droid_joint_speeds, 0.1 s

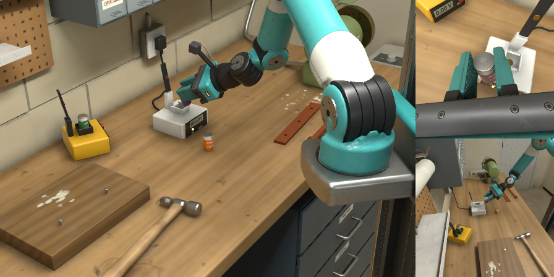R joints 83 58 103 -48 -23 109, 479 -628 155, 74 -49 -45, -39 -87 29, 24. Torso joints 841. Camera 638 830 853, -13 -86 -50, -99 16 -2

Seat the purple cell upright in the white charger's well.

[0.36, 0.24, -0.06, -0.37, -0.23, 0.53, 1.00, 0.000]
